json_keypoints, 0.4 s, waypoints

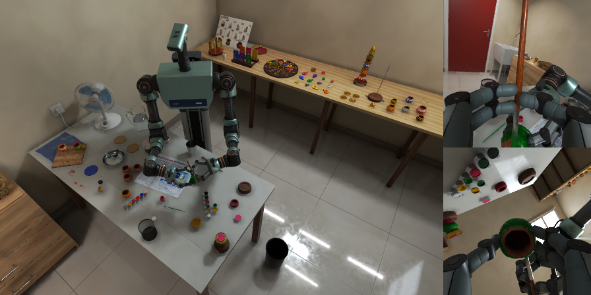R 543 14 190, 16 95 -26, -86 27 44, 37, tips 0 -28 146, 12 26 146, -12 27 146. L 573 37 279, 32 -94 -8, -91 -33 24, 1, tips 0 10 129, 12 -7 131, -12 -8 129. Base. Camera 1446 210 1377, -69 -1 -72, 2 100 -3
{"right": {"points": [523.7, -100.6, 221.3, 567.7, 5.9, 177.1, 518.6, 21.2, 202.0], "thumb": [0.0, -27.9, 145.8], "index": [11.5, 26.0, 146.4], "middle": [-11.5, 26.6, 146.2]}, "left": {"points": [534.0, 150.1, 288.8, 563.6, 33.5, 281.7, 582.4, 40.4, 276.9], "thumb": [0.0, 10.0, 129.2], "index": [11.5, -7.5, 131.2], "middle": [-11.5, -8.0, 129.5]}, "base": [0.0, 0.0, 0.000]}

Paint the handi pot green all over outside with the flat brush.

{"right": {"points": [524.0, -101.1, 221.2, 564.3, 9.6, 190.0, 523.0, 16.6, 189.7], "thumb": [0.0, -13.3, 141.6], "index": [11.5, 15.9, 144.0], "middle": [-11.5, 13.4, 142.4]}, "left": {"points": [544.9, 152.0, 297.7, 573.4, 35.3, 288.9, 591.5, 41.9, 283.5], "thumb": [0.0, -6.2, 117.2], "index": [11.5, 8.5, 120.1], "middle": [-11.5, 3.1, 122.7]}}
